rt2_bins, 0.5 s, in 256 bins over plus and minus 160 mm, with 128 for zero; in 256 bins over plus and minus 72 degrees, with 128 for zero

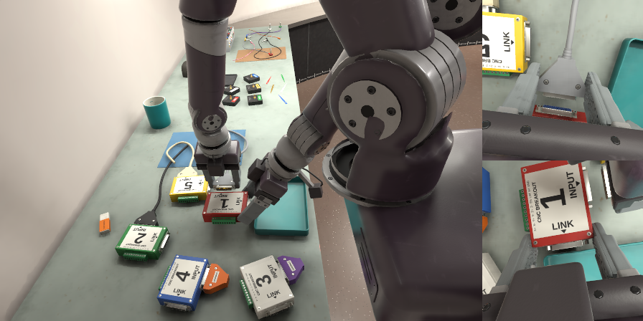R 235 384 61, 1 58 -82, 100 -3 0, 69. L 316 445 60, 21 1 -98, -3 -100 -1, 54. Camera -245 310 555, 79 12 -61, 8 -99 -10

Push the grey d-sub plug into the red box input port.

0 128 128 128 128 128 128 94 119 128 127 128 128 126 135
